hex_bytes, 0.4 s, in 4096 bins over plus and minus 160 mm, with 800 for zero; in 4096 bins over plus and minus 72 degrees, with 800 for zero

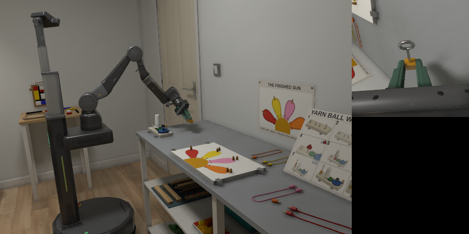R 59 449 1908, 44 72 -53, -47 69 55, 19. Base. Camera 551, -1 22 98, 100 6 0

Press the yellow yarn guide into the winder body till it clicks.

831BB63FA7E28614CEFFF800800800
